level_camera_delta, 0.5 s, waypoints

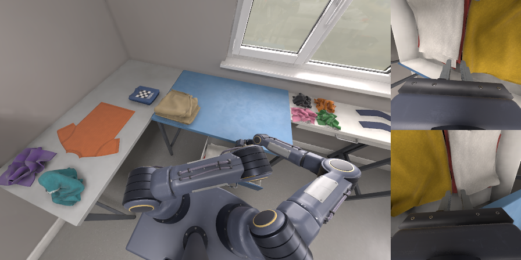R 267 831 382, -45 89 11, -84 -46 29, 24. L 222 831 256, -41 89 21, 86 45 -24, 22. Base. Camera 1555, 0 83 56, 100 0 0

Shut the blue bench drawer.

R514489496500500498500 L516490495499500499500 B500500500
